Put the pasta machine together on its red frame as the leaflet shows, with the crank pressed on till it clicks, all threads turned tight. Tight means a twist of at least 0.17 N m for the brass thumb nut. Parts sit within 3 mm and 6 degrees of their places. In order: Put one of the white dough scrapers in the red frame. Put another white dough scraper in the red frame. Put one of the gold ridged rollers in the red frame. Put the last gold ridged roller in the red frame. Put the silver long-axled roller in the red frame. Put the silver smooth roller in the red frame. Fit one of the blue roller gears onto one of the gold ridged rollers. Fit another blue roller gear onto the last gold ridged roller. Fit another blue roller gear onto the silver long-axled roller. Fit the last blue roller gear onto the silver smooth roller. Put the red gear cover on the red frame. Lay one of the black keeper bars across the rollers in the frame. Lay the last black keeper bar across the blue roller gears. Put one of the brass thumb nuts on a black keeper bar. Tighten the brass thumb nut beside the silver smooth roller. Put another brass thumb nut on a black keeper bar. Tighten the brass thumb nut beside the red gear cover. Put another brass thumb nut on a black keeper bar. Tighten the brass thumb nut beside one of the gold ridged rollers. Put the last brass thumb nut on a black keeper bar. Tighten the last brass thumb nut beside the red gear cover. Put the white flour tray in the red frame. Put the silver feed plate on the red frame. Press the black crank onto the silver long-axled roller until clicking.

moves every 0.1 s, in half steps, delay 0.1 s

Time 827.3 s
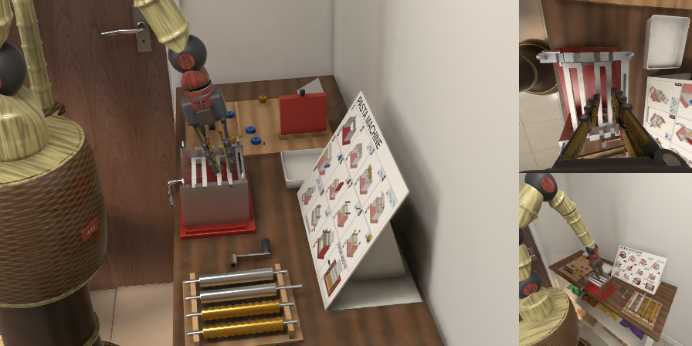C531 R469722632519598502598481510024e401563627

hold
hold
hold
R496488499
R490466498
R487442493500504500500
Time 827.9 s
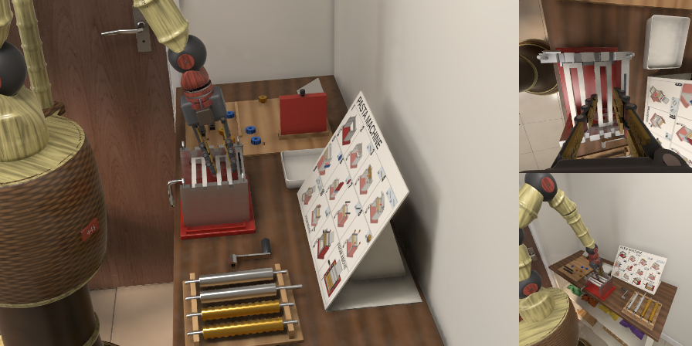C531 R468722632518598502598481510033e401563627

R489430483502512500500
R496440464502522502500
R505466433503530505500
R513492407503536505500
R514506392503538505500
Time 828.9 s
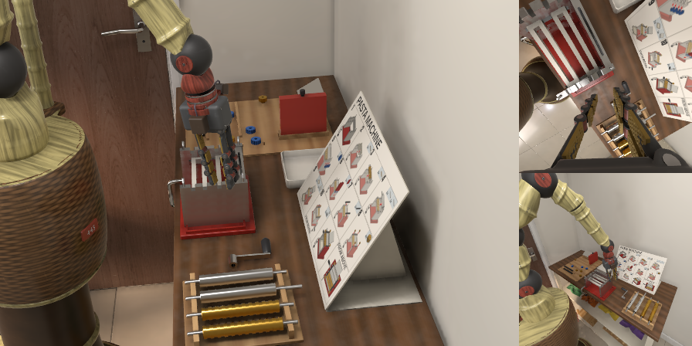C531 R471711597513599499592488462033e398560613

R513510388501540504500
R513510388501538504500
R511510386501538504500
R511510386500540502500
R513510388500540502500
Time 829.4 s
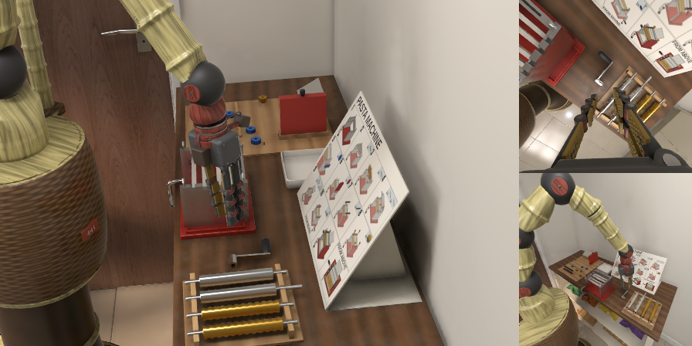C531 R475714569508600499574493433033e405566600

R513510388501540504500
R513510388501540504500
R513510388501538504500
R512512392501538504500
R513516398502538502500
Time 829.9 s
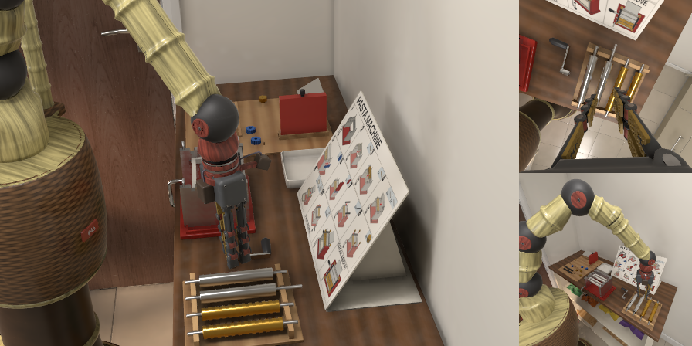C531 R479717540503600499546497411033e412576584

R510528410502540502500
R508538430502536502500
R504552464500526502500
R500554492498516502500
R499538504498508502500
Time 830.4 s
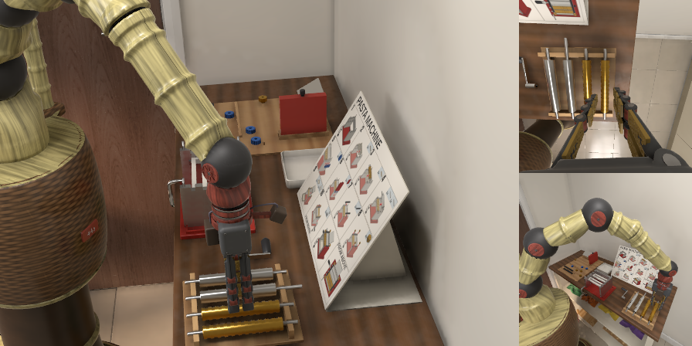C531 R482726519500600501516501401033e418588570

R499516504
hold
hold
hold
hold
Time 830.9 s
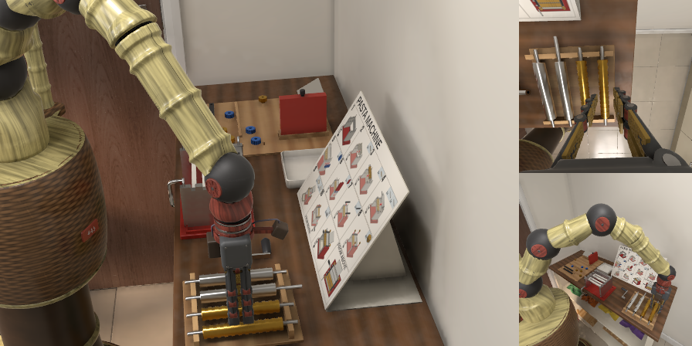C531 R482732520499600500513500401033e420592569

hold
R499498504
R499498506
hold
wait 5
R502516502500500500507
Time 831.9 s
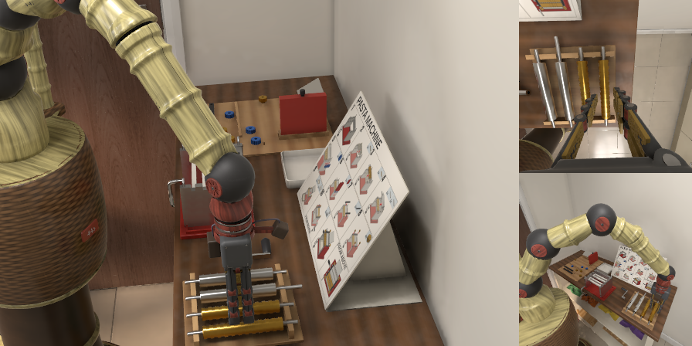C531 R482732520499600500513500401033e420592569

R503534505
R503544505
R504534501
R500522502
R498510502
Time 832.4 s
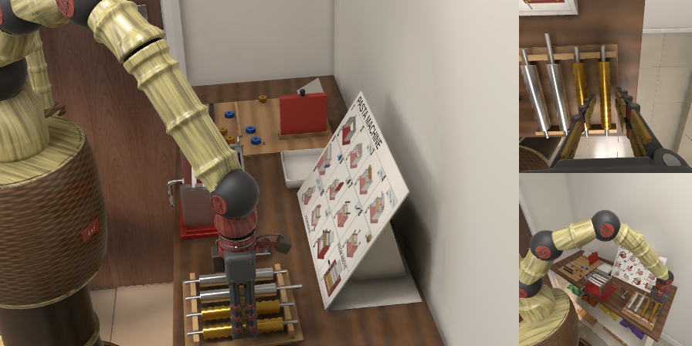C531 R483741520499600501513501401040e423597568

hold
R498498502
hold
hold
R500496502500500500476
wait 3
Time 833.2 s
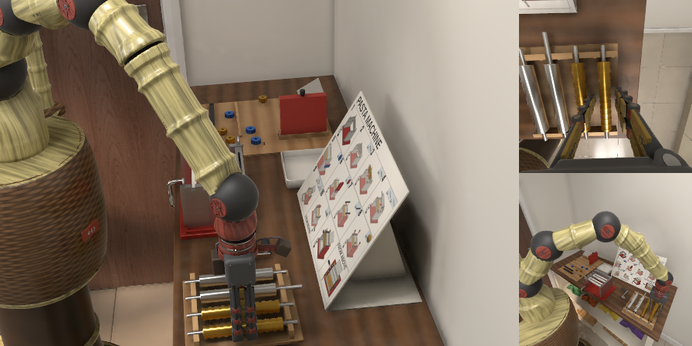C531 R483742521499600501513501401040e424598567

hold
hold
hold
hold
hold
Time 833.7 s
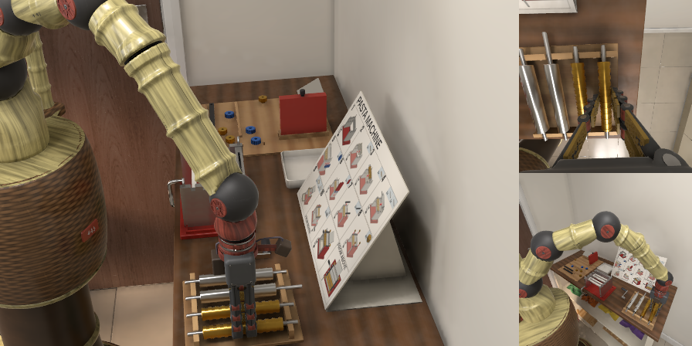C531 R483742521499600501513501401024e424598567

hold
R498482502
R498458502
R495436513500492498500
R490424535500480500500
R480434563500470502500
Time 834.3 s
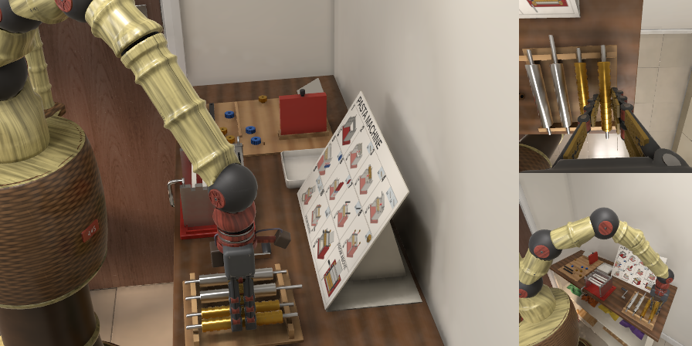C531 R483736521500600501515501401024e421593569

R477448585498464502500
R473462603500462502500
R470466606500462502500
R470468606502462502500
R468470606502462500500
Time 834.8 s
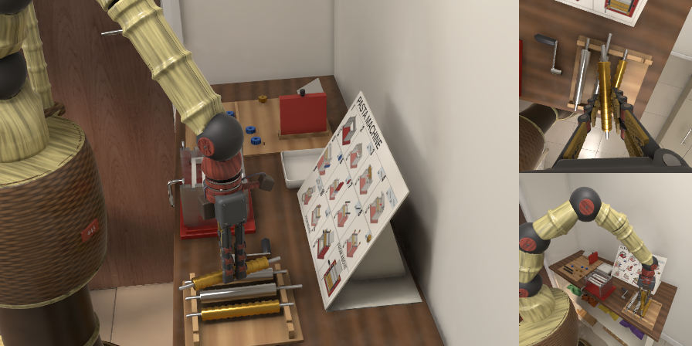C531 R477724542499600499544499410024e414578584

R470468604502462500500
R468468604500462502500
R468468604500462502500
R470468606502462502500
R470468604502462500500
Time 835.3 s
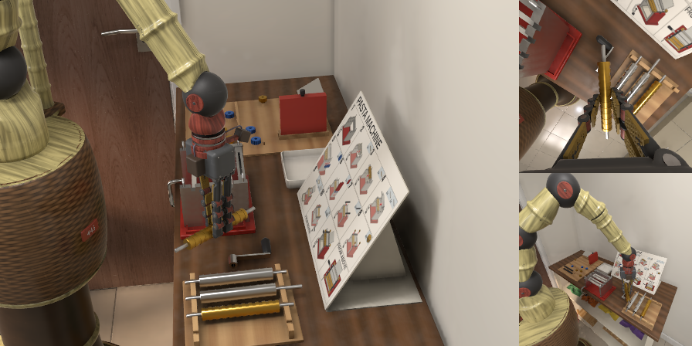C531 R470717566499600497569499428024e406567600

R468470604502464500500
R468470604502464502500
R468468604502462502500
R470468604502462500500
R470468604502462500500
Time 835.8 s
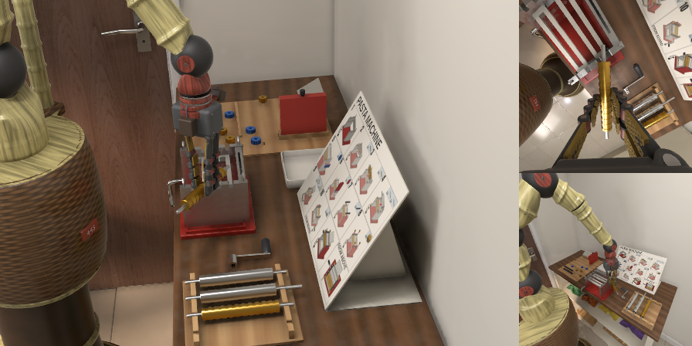C531 R461709596499600496591499458024e395559614

R469470602502462502500
R469472602502462502500
R473482594502462500500
R477496585502462500500
R482518560502466500500
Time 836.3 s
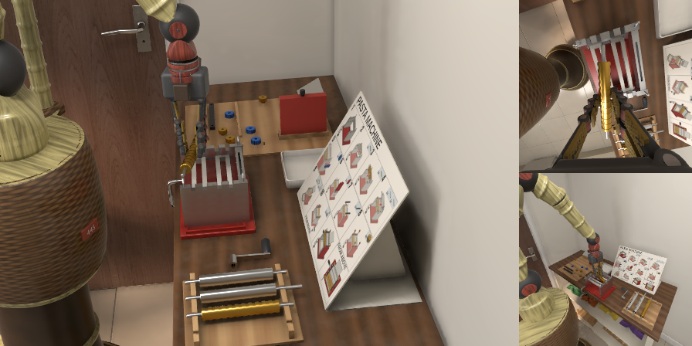C531 R454703622500600496600499491024e384554625

R491542529502476502500
R499546506502486500500
R500530498
R497510497
hold
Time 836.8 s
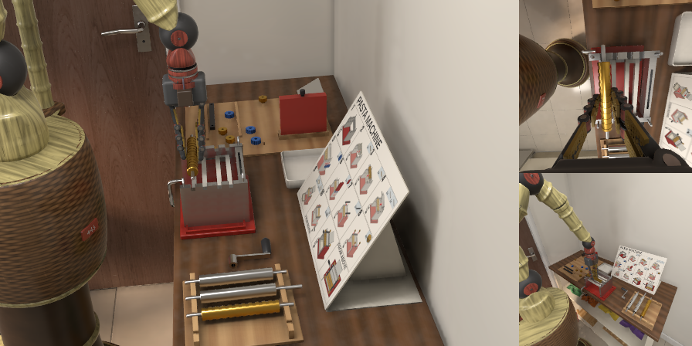C531 R452712630500600496600500510024e390557628

R496496501
hold
hold
hold
hold
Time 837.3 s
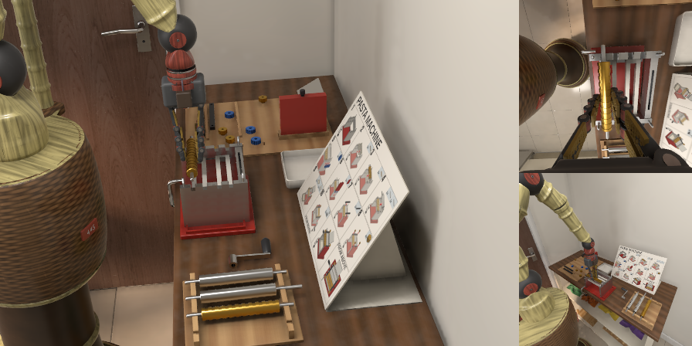C531 R452713631501600496600500510024e390557628

R495494495
hold
hold
hold
hold
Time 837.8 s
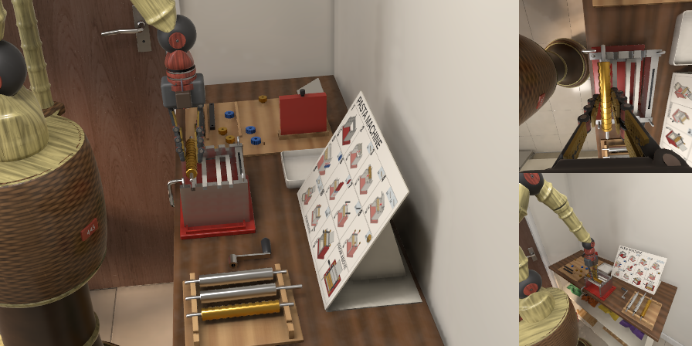C531 R452713630501600496600500510024e390557627

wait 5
R498500500500500502500
R498504500
R498508500
R496508499
R496506501
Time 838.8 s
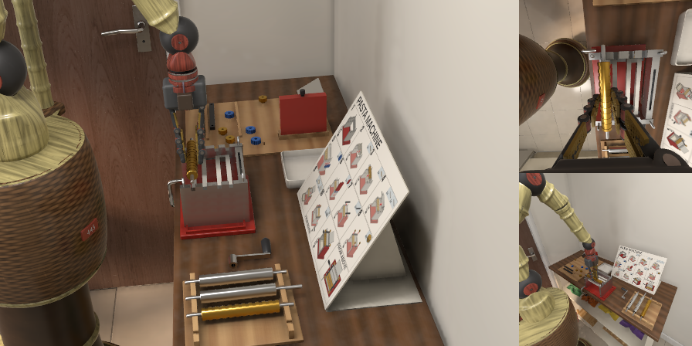C531 R452714630500600496600501510024e392558628

R495502503
R497502503
R498502502504500499500
R498504498506500499500
R499506496506500499500
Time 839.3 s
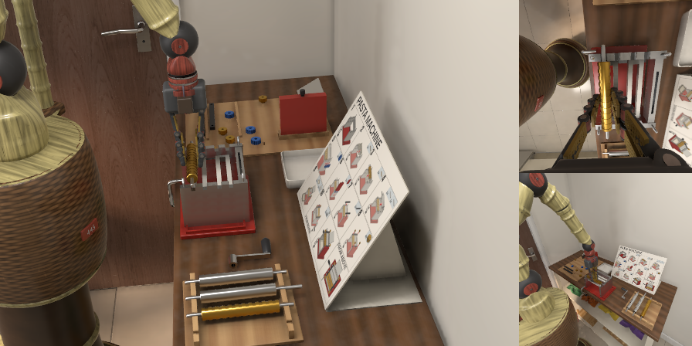C531 R452716631500600497600501510024e393559628

R498508498
R498508500502498500500
R496506499
R496504499
hold
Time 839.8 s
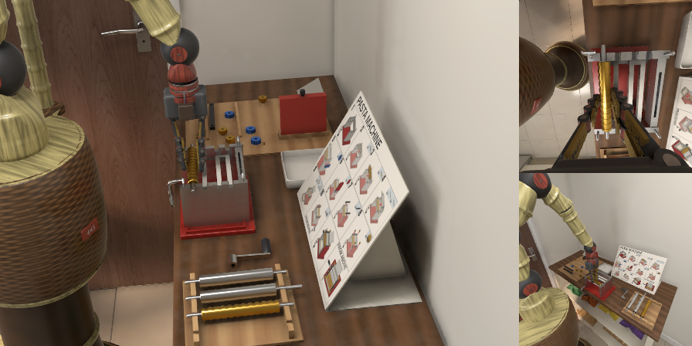C531 R452719630499600500599501510024e396561627

R498498498
hold
hold
R498496500500500500511
hold
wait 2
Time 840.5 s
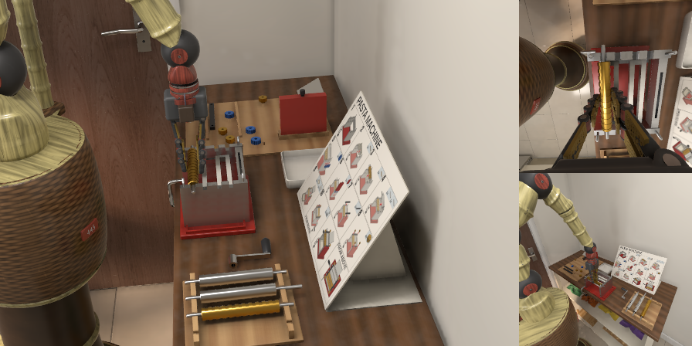C531 R452720630499600500599501510024e397561627

hold
hold
hold
hold
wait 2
R496494499
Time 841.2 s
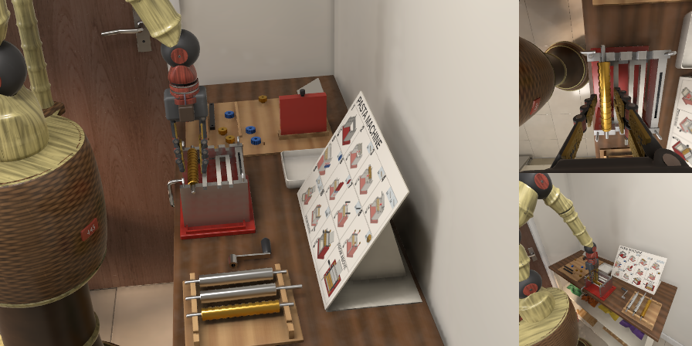C531 R452720630499600500599501510035e397561627

R496470499
R497444497502504500500
R498424491505514505500
R500424482508526510500
R510448457510532512500
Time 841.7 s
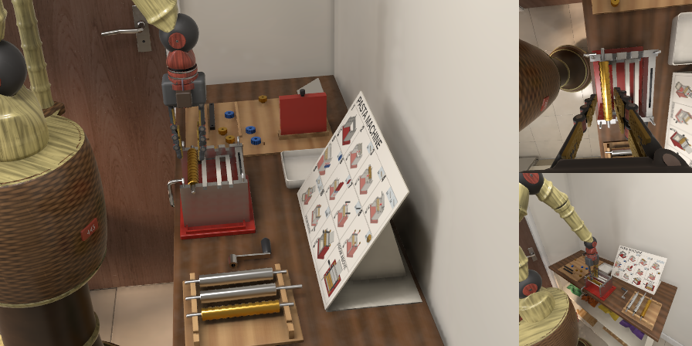C531 R452709629497600502600503504035e390557626

R518482430511534515500
R522508411511536517500
R523518405511536515500
R524520401509536514500
R522522400509536514500
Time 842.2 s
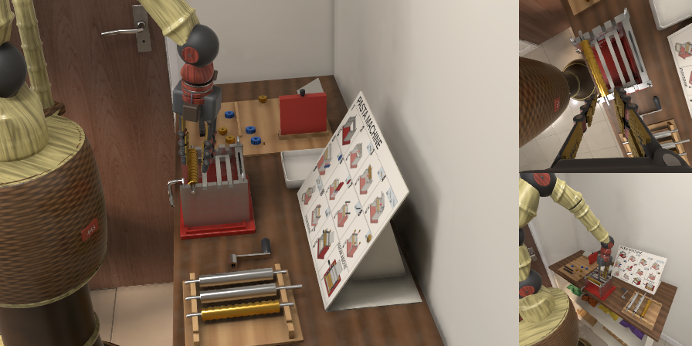C531 R457707610487598515595516474035e396559616

R523524399509536514500
R525526399510536512500
R525526397510536512500
R525526399510536512500
R525526399509536514500
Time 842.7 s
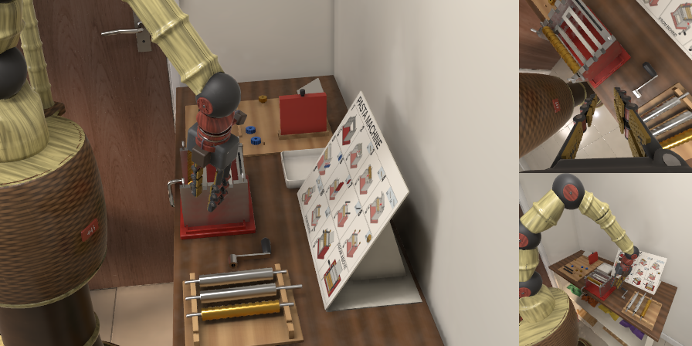C531 R465714584482594530579532448035e411570597

R525526399507536514500
R525526399508536512500
R525524399510536512500
R525524399510536512500
R527526399510534512500
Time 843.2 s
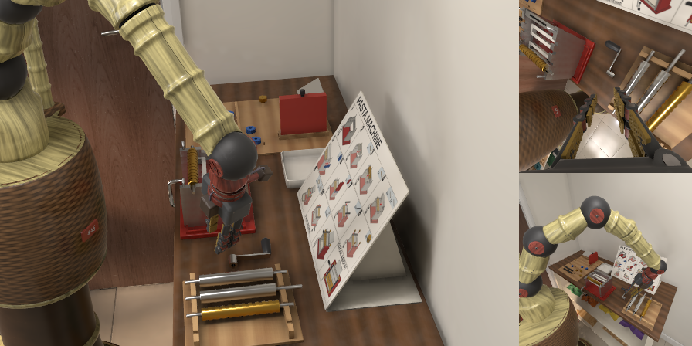C531 R472721558482588544554546429035e420586576

R526526401510534512500
R526526401510536512500
R526524403510536512500
R525524407510536512500
R521526427508530510500
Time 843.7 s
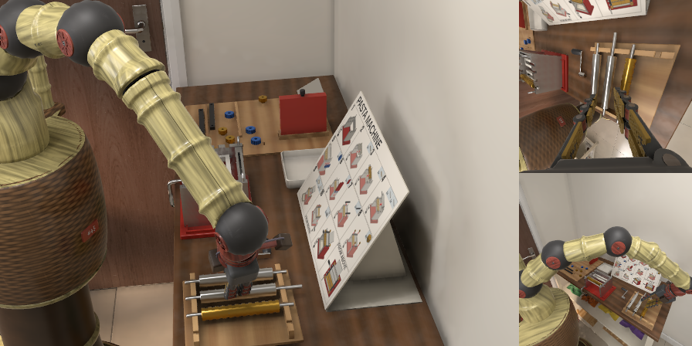C531 R479728534487582556527557423035e424609555

R515528452505522507500
R510522484501512504500
R503510505
R500502510
hold
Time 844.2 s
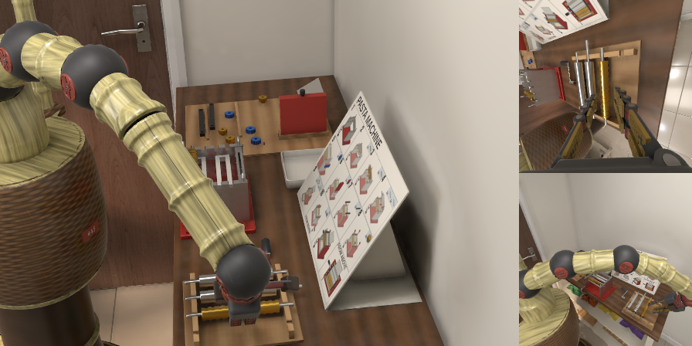C531 R482735523491578562509562422035e425625547

hold
hold
hold
R499496506
R500494508
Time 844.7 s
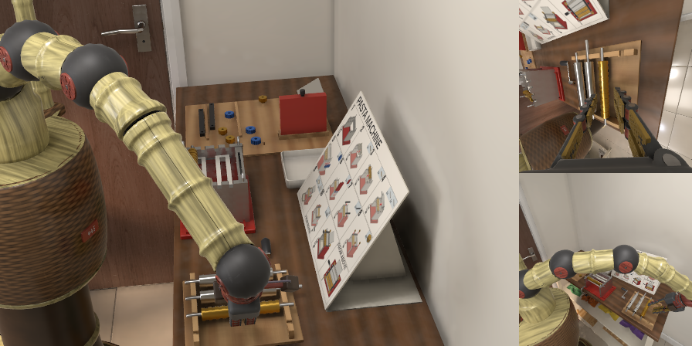C531 R482735523491579561510562422035e425625547

R500494508
hold
hold
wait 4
R496512516
R494528527500502498500
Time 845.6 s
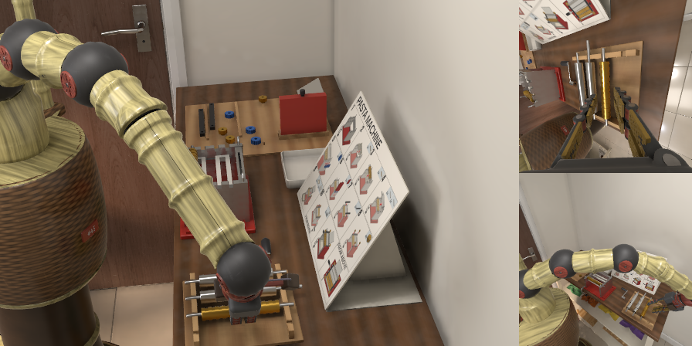C531 R482735524491579561510562422035e425624547

R494534534
R496526528
R498518518
R497510512
hold
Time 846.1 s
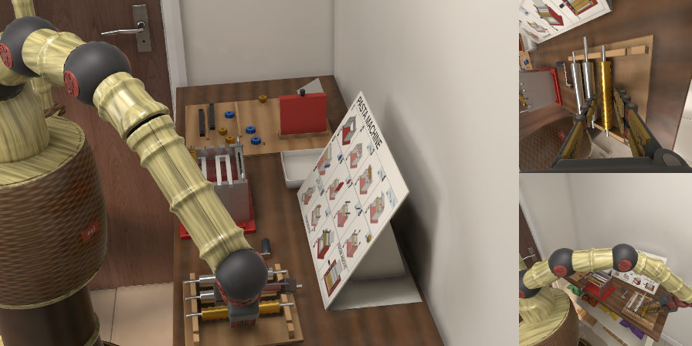C531 R482742530492578562510562422035e426625548

hold
R497498503500500500481
hold
hold
hold
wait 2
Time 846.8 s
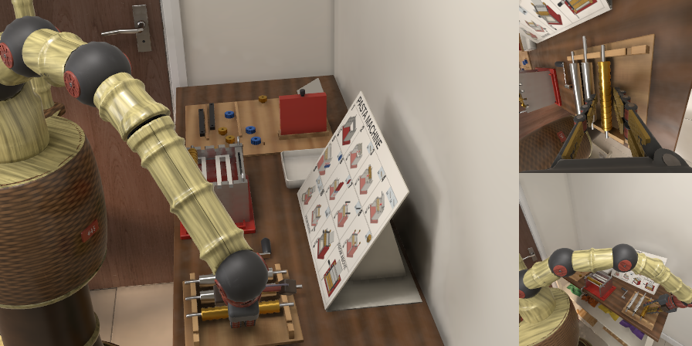C531 R481743530492578562510562422031e426625549

hold
hold
hold
hold
R500490502
R500470502
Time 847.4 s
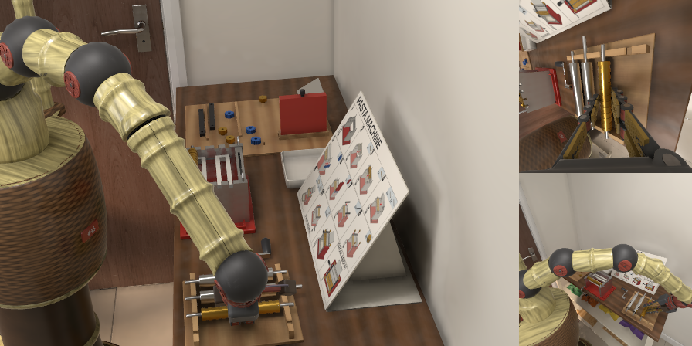C531 R481743530492578562510562422024e426625549

R497442503500496500500
R497412503498486500500
R494398509498474502500
R494404527500466502500
R491422551502462502500
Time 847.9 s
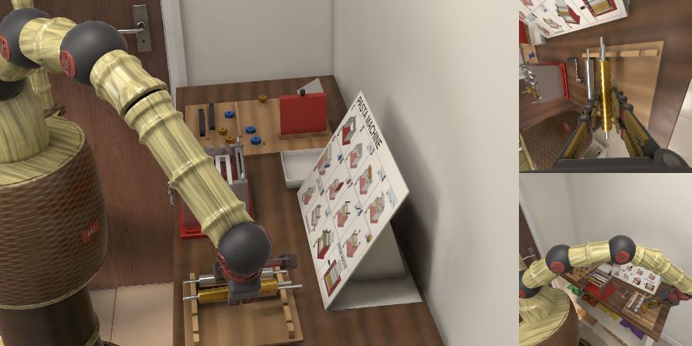C531 R481731530489579560515561422024e426615552

R485444575502460502500
R481458592500460502500
R479466604500460502500
R478472608500460502500
R477476610500462502500
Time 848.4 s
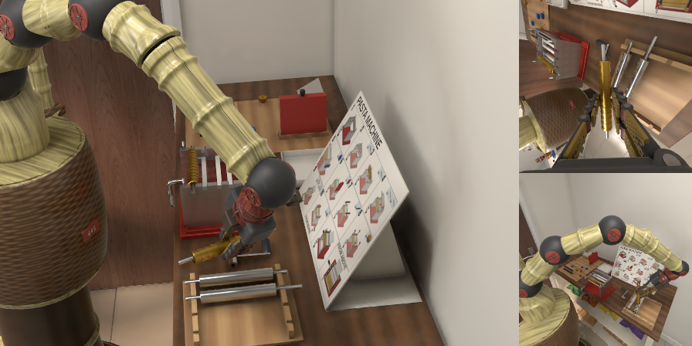C531 R477715549467579551541561432024e429600567

R477478612502462502500
R479476610502462500500
R479476610502462500500
R478478608500462502500
R477478610500462502500
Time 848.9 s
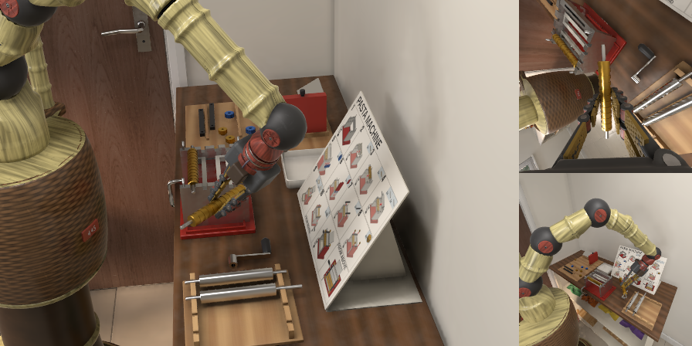C531 R472709577451579537561561450024e430588587

R478478608500462502500
R478476608500462500500
R476476605502464500500
R476478605502464502500
R479480604502462502500
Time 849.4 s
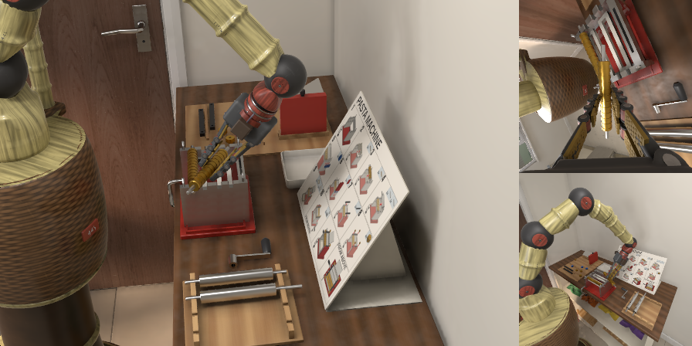C531 R466705605442579517575561472024e428579609

R479486602500462502500
R481496592500462500500
R483512574502464500500
R488534542502472502500
R495548513502482502500
